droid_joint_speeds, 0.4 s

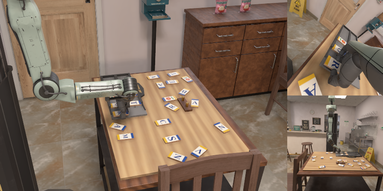R joints -14 -2 89 38 -87 -90, 388 209 27, 0 1 -100, -22 98 1, 18, tips 22 30 128, 23 82 130, 8 54 76, -14 51 68. Torso joints 799. Base. Camera 470 -1107 944, 2 85 -52, 100 -1 1

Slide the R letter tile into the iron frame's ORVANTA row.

[-0.22, 0.02, -0.06, 0.00, 0.17, 0.15, 0.97, 0.000, 0.000, 0.000, 0.000, 0.000, 0.000, 0.000, 0.000, 0.000, 0.000, 0.000, 0.000, 0.000, 0.000, 0.000, 0.000]
